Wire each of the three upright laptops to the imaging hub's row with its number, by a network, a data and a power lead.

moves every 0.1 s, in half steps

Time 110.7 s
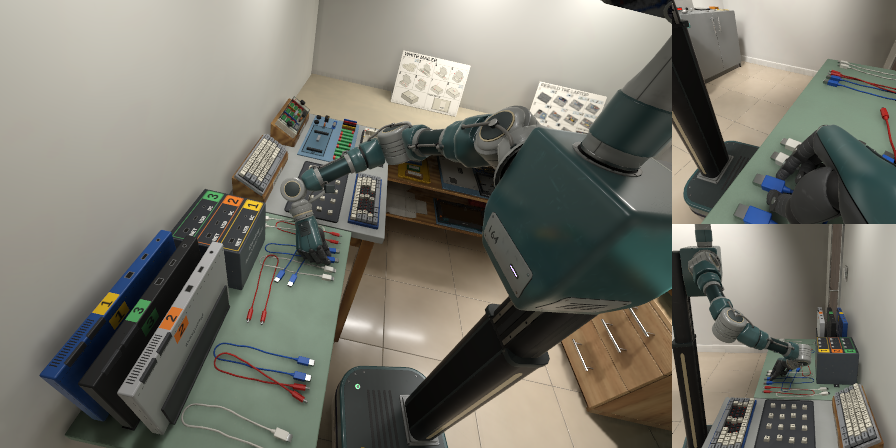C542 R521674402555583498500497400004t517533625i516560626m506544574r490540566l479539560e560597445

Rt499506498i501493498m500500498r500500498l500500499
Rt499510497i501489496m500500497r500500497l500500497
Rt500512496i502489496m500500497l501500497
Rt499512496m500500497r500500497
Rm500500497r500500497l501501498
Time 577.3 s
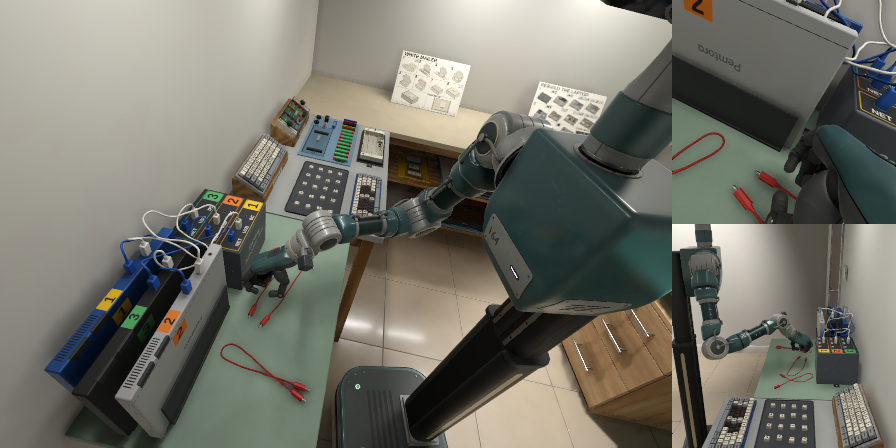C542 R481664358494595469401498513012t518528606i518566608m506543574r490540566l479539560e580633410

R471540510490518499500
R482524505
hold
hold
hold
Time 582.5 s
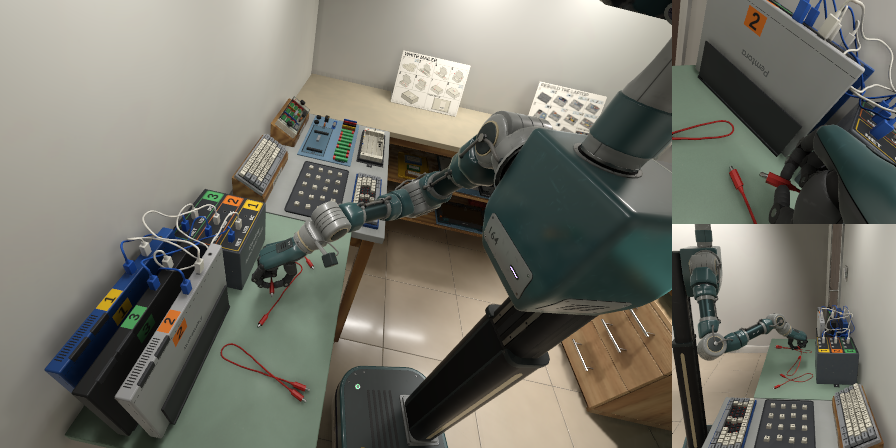C542 R485658361488598483404484477001t518534606i519555609m507545563r490542556l478542551e581624426

R508456523513466511500
R504456524513466511500
R502460524513466511500
R498460526515466513500
R498460526515466513500
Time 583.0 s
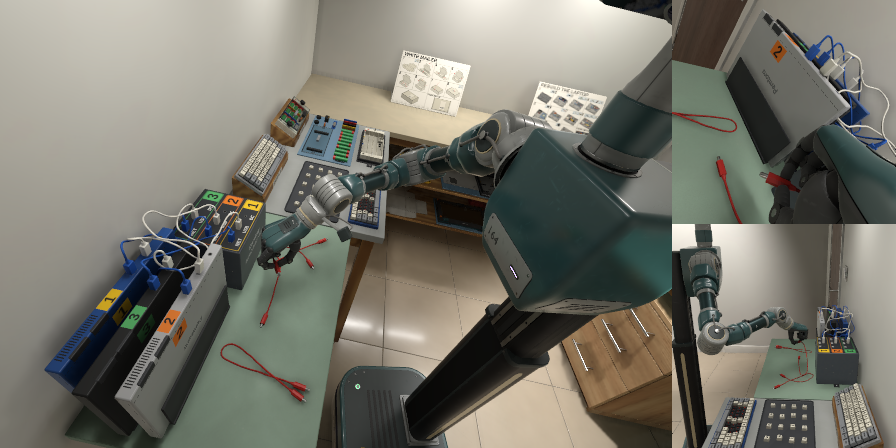C542 R486647369482598491418480447001t518534606i519555609m507545563r490543556l478542551e576609441

R496460526513466513500
R492462529513468515500
R490462531513468517500
R490464529513468517500
R488466529513470517500
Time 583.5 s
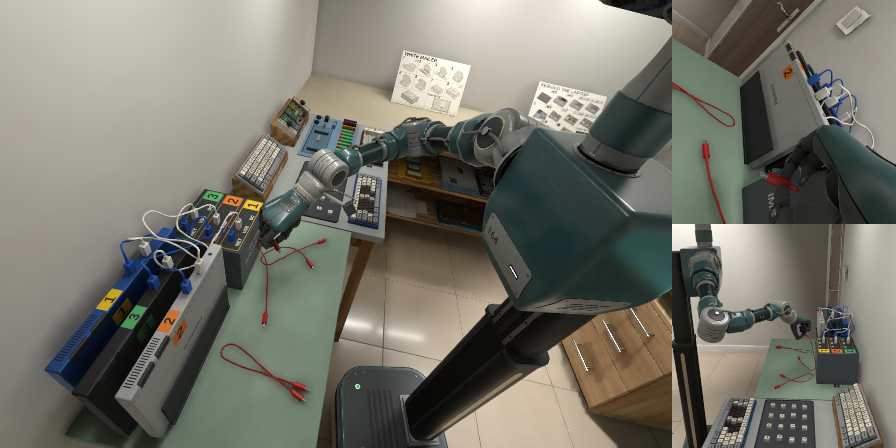C542 R483637377470595497441479422001t518534606i519555609m507545563r490543556l478542551e572592452

R486468529514470519500
R484468529514470521500
R484470529514470523500
R482472528514472523500
R482474528514474525500
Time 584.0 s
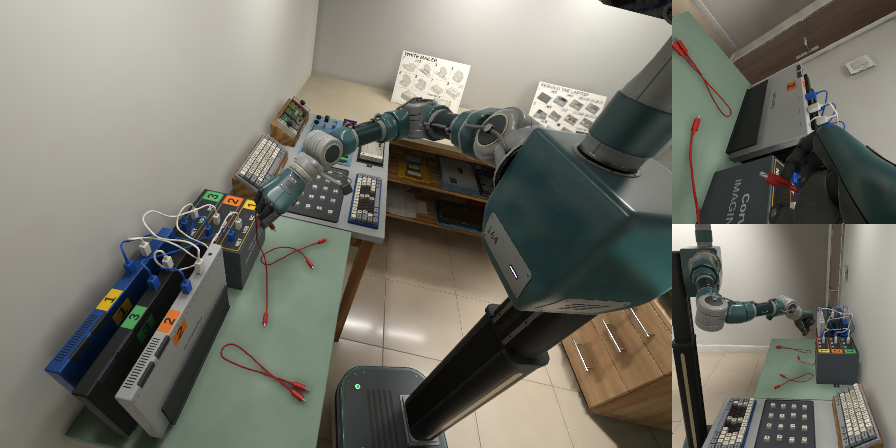C542 R478628385453588498467481407001t518534606i519555609m507545563r490543556l478542551e572582456

R482476528512474527500
R482476526512474529500
R480480524512476529500
R480482522511478531500
R480484522511480531500
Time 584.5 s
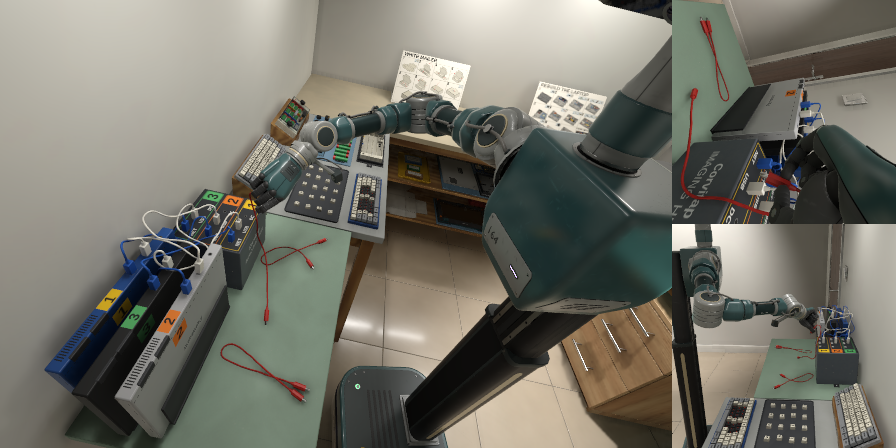C542 R471622393433574494493486401001t518534606i519555609m507545563r490543556l478542551e574579457

R482486522511480533500
R481490518509480533500
R481492516509482535500
R481494512507484536500
R481498512507486534500
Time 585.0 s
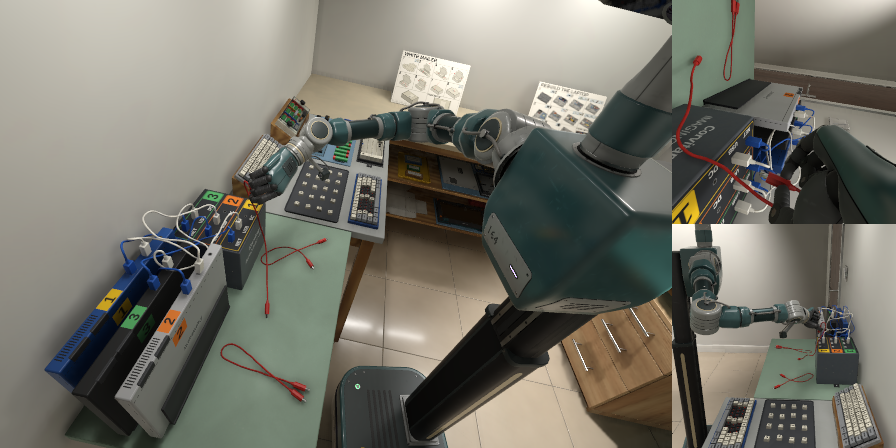C542 R465619397415552486512494401001t518534606i519555609m507545563r490543556l478542551e577586455

R481504510505490532500
R480508506504492528500
R486508501503494518500
hold
R500500498500500502500
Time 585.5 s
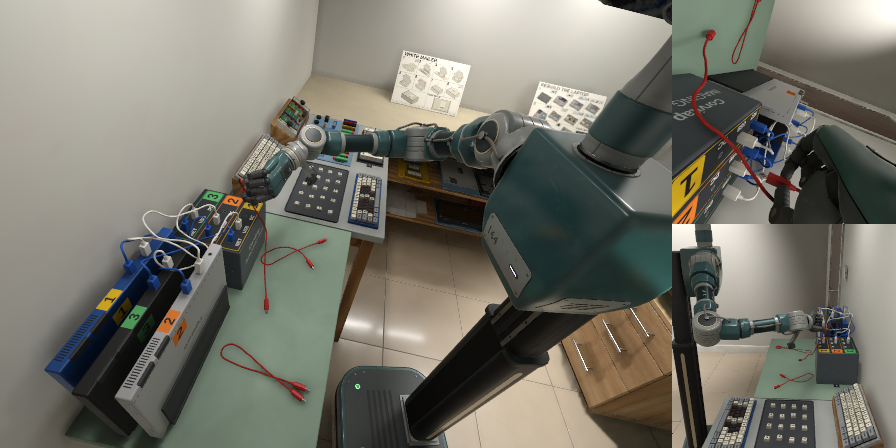C542 R461620399408535482520500402001t518534606i519555609m507545563r490543556l478542551e578598450

hold
hold
R502498498
hold
hold
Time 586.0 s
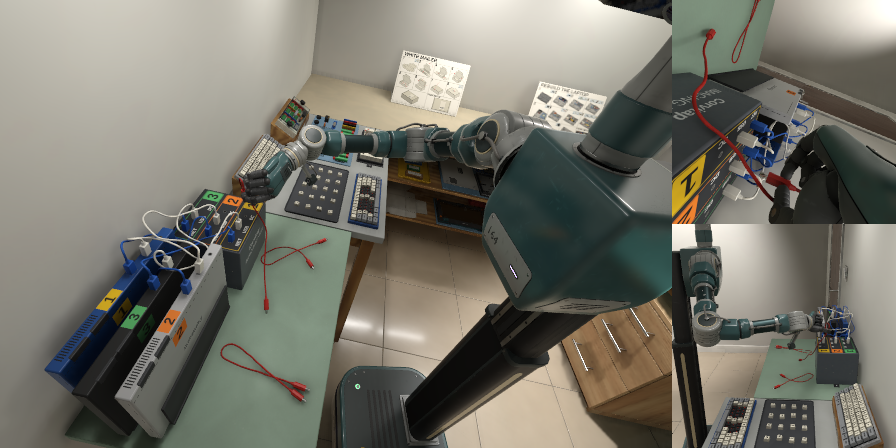C542 R461620399408535482519500402001t518534606i519555609m507545563r490543556l478542551e578598450

R502514498e500506496
R502530500e501518490
R502536500498500502500e503526484
R502532500
R502526498498500500500
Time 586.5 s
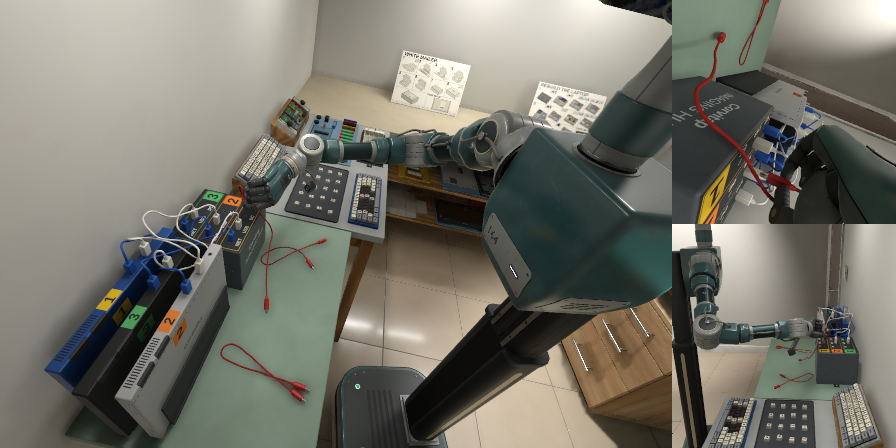C542 R460627399408534481519499402001t518534606i519555609m507545563r490543556l478542551e579602447

R502522498
R502516498
R502510498
R502504498
hold
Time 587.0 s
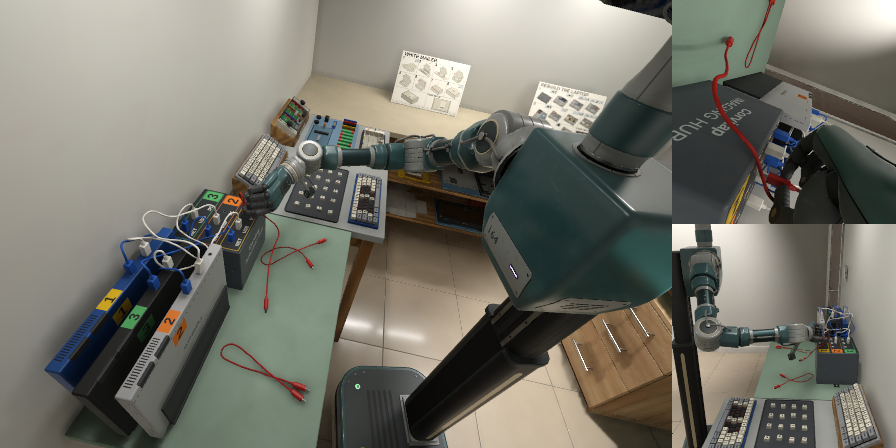C542 R460631399408534481520499402001t518534606i519555609m507545563r490543556l478542551e579604445

hold
hold
R504500498
R506502496i501494497
R506504496t500505498m500500501r500500501
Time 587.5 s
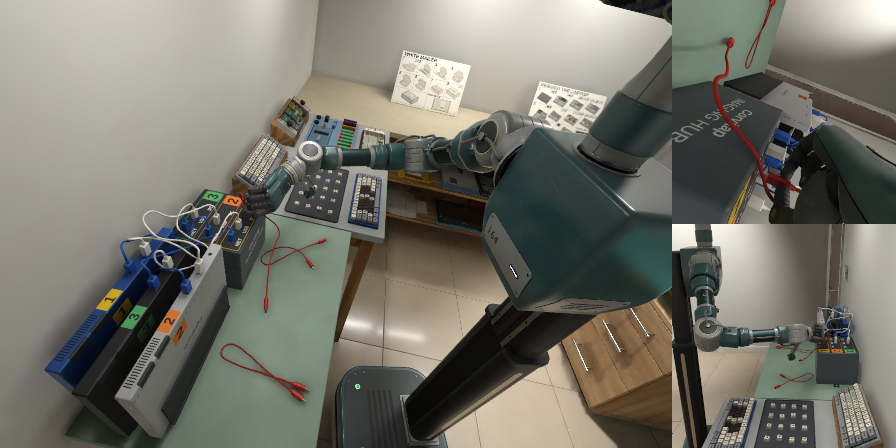C542 R461631399408534481519499402001t518534606i519555609m507545563r490543556l478542551e579605445

R504504498r500499501l500500501
R502506498
R502506498m500500501
R502506498
R502506498
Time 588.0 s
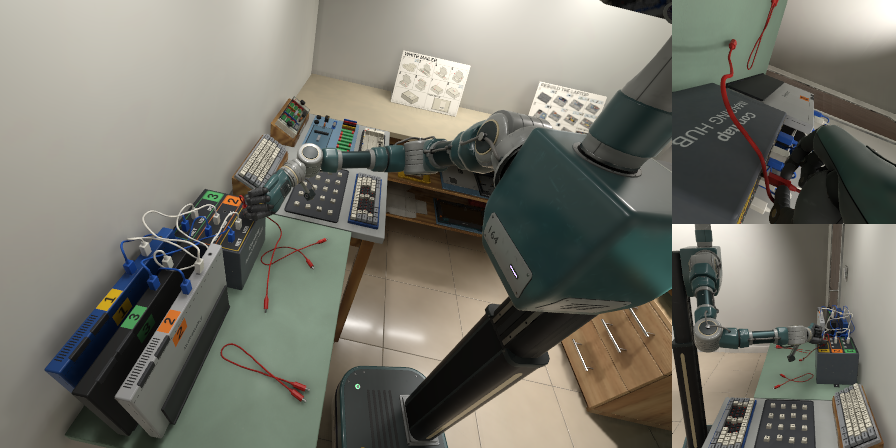C542 R461633399408534481520499402001t517534607i518555609m507544564r490542557l478542552e579606445

R502504498503500488500
R502500498506500475500r500500501
R500498500506500471500r499500500
R500498498506498473500t501504498e470458521
R502498498505498482500
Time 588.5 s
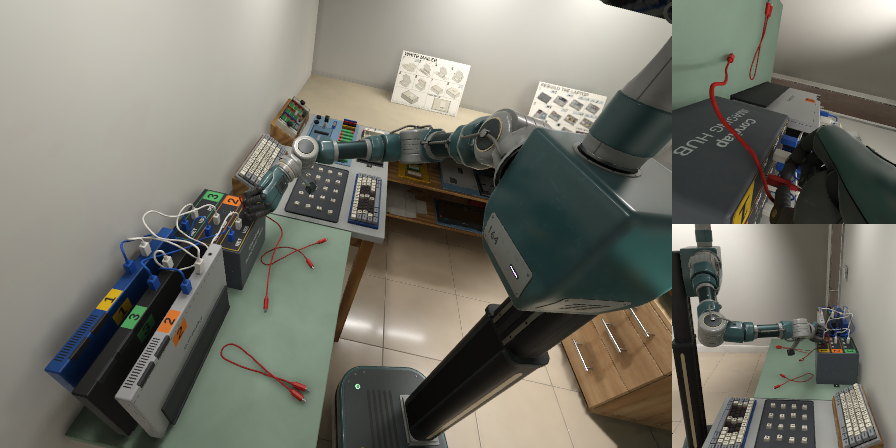C542 R461634399416551482520499402001t517534606i518555609m507544565r489542557l478542552e574598449

Rt501505498
Rt501504498
Rt501505498
Rt501507497i501492496m500500499
R502500498500500496500t501509496i502490494
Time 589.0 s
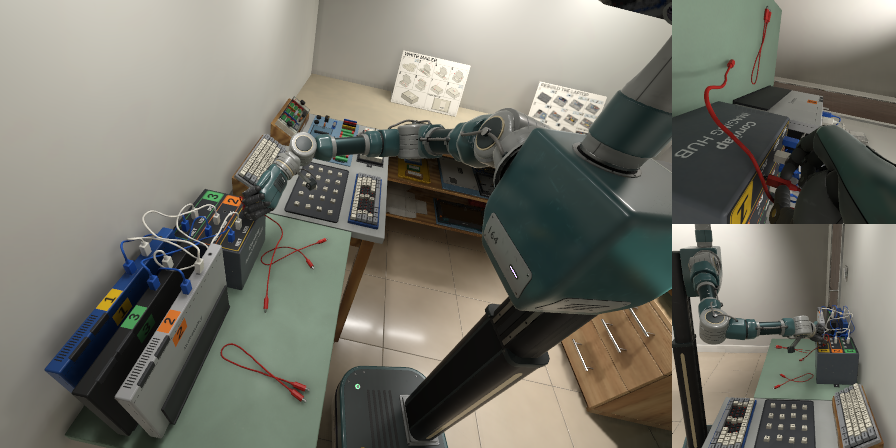C542 R461634399418554483520499402001t517534606i518555609m507544564r489542557l478542552e572596450

R504502500501502492500t501507497i502492496r500501499l501500499
R504504500t502508496i502491495
R504504498502500498500t502510496i502490494m500501499
R504508498t502511495i502488493
R502510500t502512494i502487492
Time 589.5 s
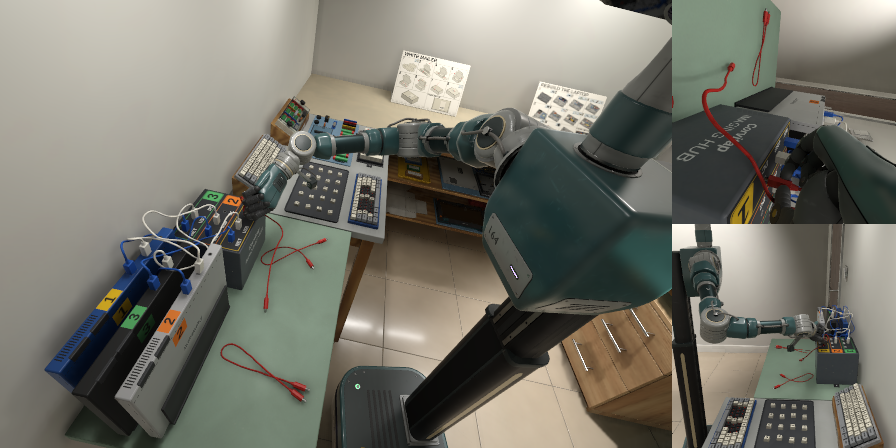C542 R461634399420557484519499402001t516534606i518555609m507545563r489543556l478542551e572595450

R500512498t502514493i503486491
R500514498t503515492i504485490
R502514498r500500499
R502514498
R504514498
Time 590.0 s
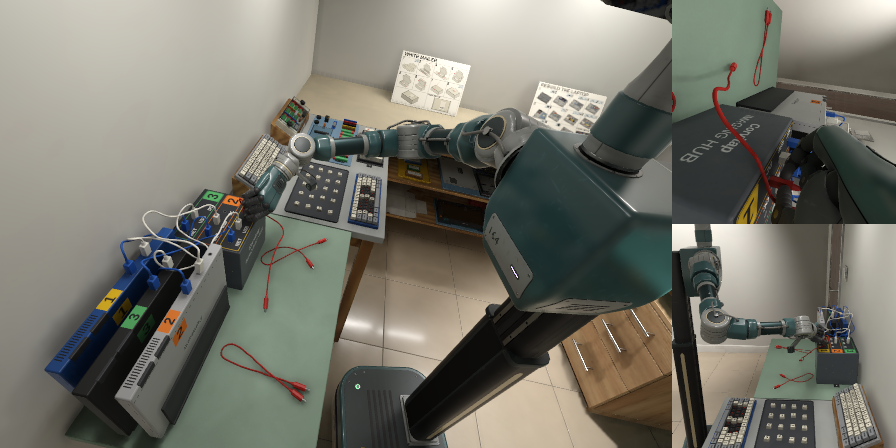C542 R461636399420557483519499402001t515535606i518555609m507545563r490543556l478542551e571596449

hold
R506510498
R506510498
hold
R506510500
hold
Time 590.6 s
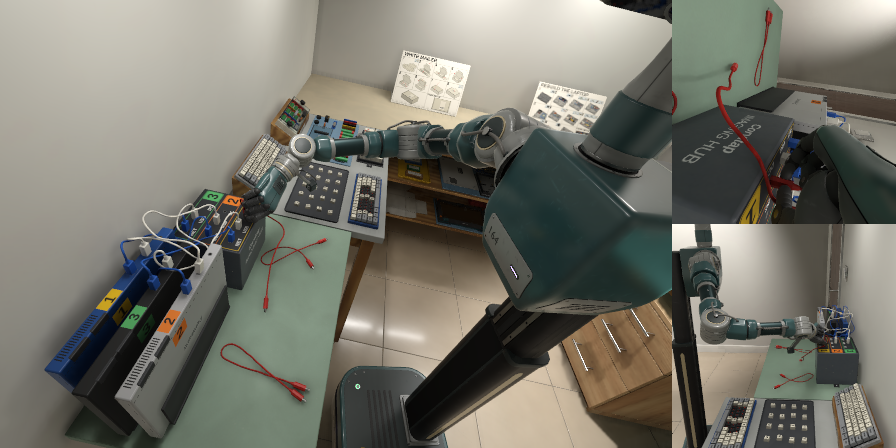C542 R461636399419557483519499402001t515535606i518555609m507545563r490543556l478542551e572596449

R504508500
R504504500
R504498500
R504496498
hold
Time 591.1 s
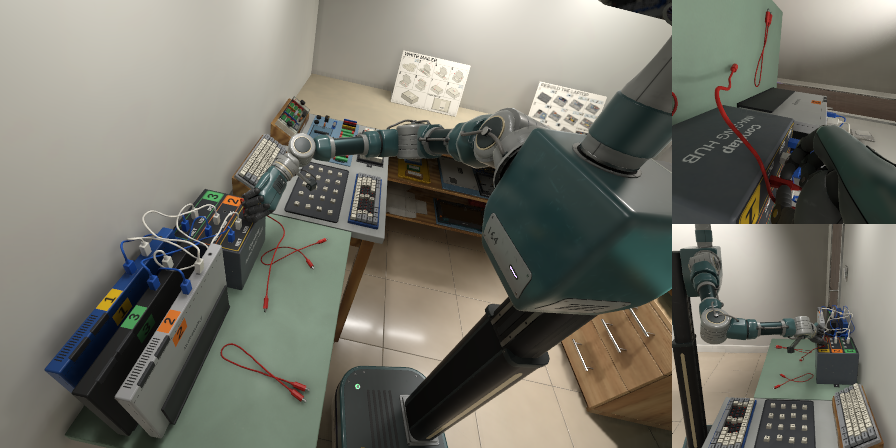C542 R461636399420557483519499402001t516535606i518555609m507545563r490543556l478542551e572596450

Rt503513493i503486491
Rt502509496i502490494
hold
R502498500t502506497i501495495m500499502r500499502l500499501
R502498500t502499501i500504498m500498507r500499503l501499503
Rt501494501i499510498m500500508r500498508l501498507
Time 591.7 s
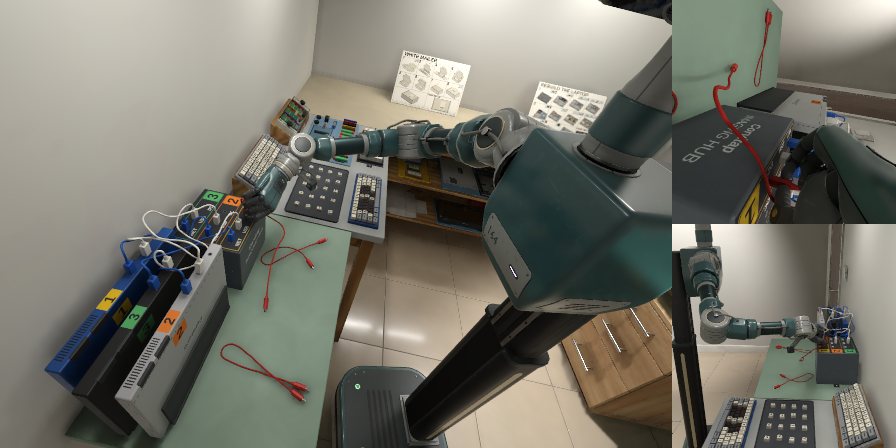C542 R462636399420557484519499402002t517534607i518558608m507544567r490542558l478540553e572596450

Rt501492502i499510500m500500509r500499505
Rt500493500
R502498498t500496499i500502500r500500502l500500502
Rl500500502
R504498498t500499499r500500502
R512492499r500500502
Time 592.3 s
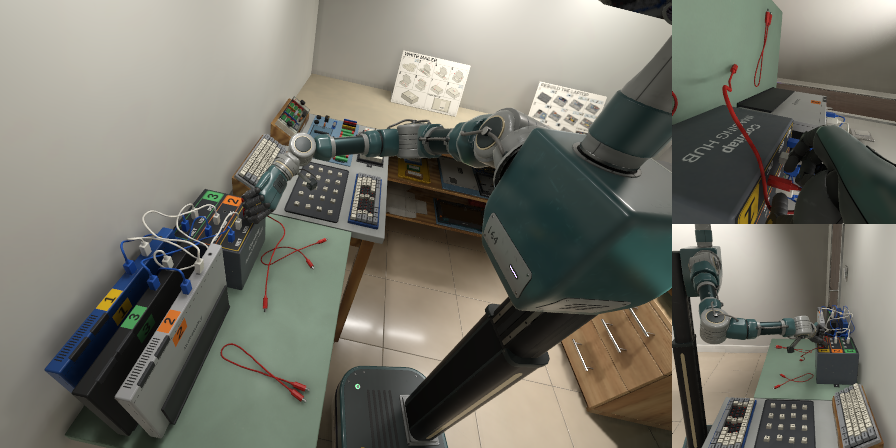C542 R462636399420557483519499402014t517526606i518566608m507544574r490541565l478539559e572596450

R522484502t501500500
R535476505t501501500
R541470507500500498500t500502500
R540472499499506490500
R531480489498514480500
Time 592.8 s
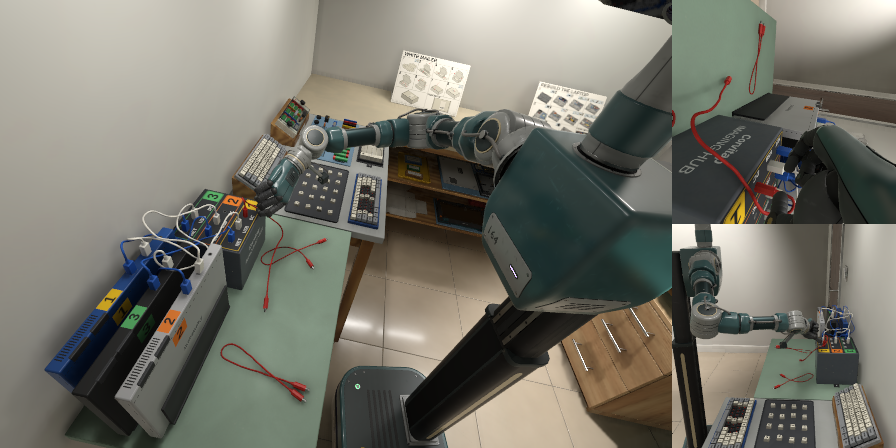C542 R470630401421559485518498402013t518527606i518566608m507544574r490541566l478539560e578587455

R523492482498520474500
R514498479498522472500
R512504477496524472500
R514508475496526472500
R514512475494526472500e484490499
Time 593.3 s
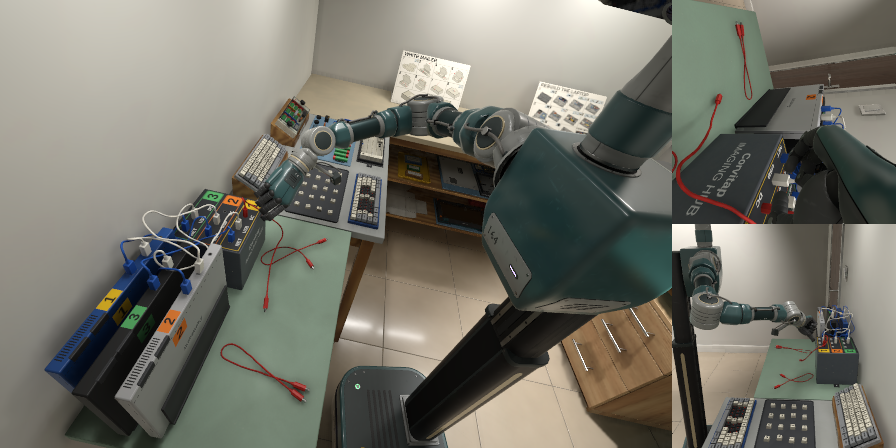C542 R474631396436577497496494400013t517528606i518566608m507544574r490541566l478539560e575580457

R514514473492528475500
R514516471492528477500
R516518469492528477500
R514518469490530479500
R514520469488532481500
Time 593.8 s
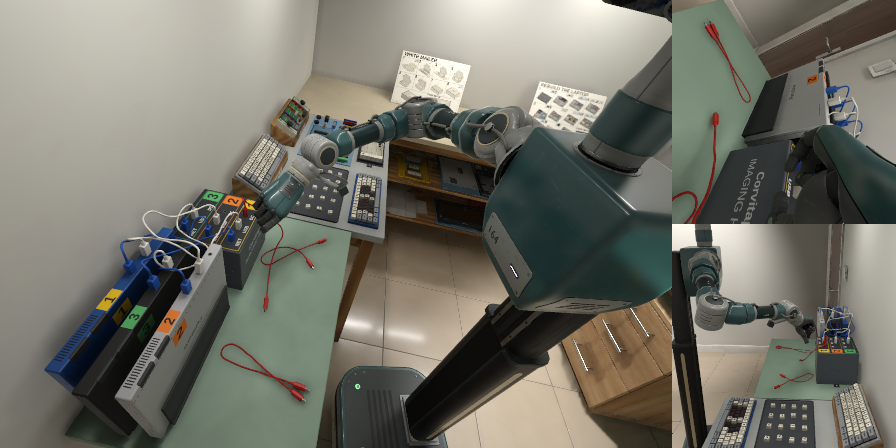C542 R478636390454589505469490405012t517528606i518566608m507544574r490541566l478539560e572582456

R514520469491534483500
R514520469491534485500
R514522469491534487500
R513524467491534487500
R511522467491534489500
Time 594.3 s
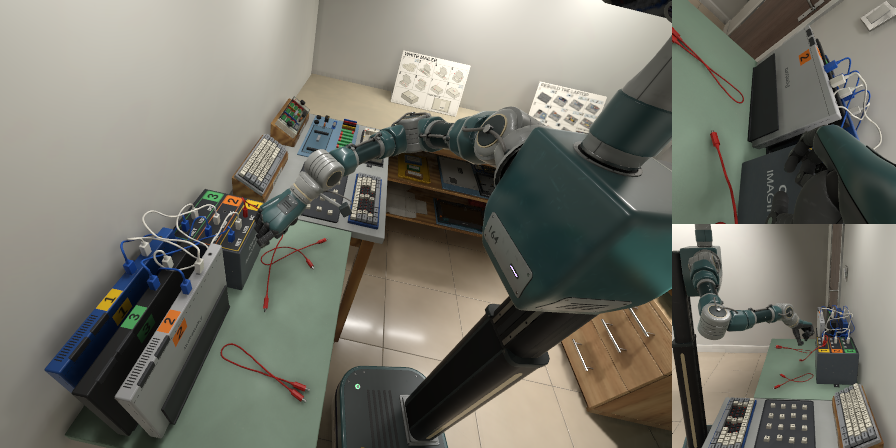C542 R481643382470595508441488420012t517528606i518566608m507544574r490541566l478539560e571592451

R509522467493536491500
R509524467493536491500
R507524467493536491500
R505526467493536491500
R505526467495536492500
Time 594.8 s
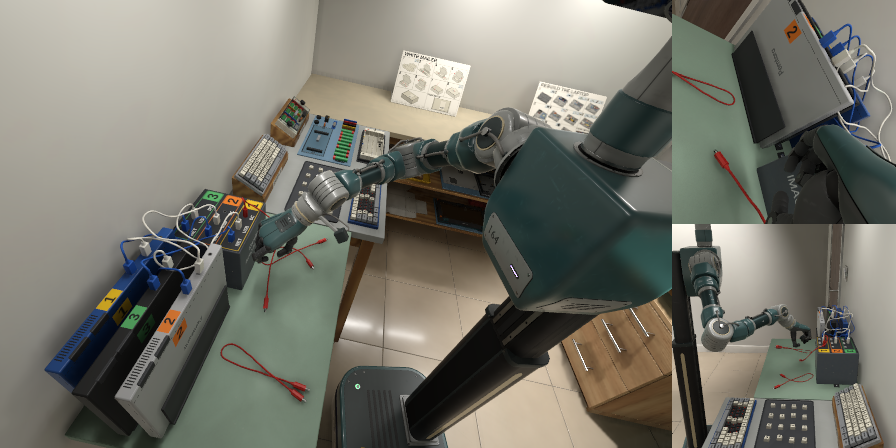C542 R483649374481598510418490444012t517528606i518566608m507544574r490541566l478539560e572608441

R503526468495536492500
R501528468495536492500
R502530470497536492500
R500532470497536492500
R498534470497536492500e491540443
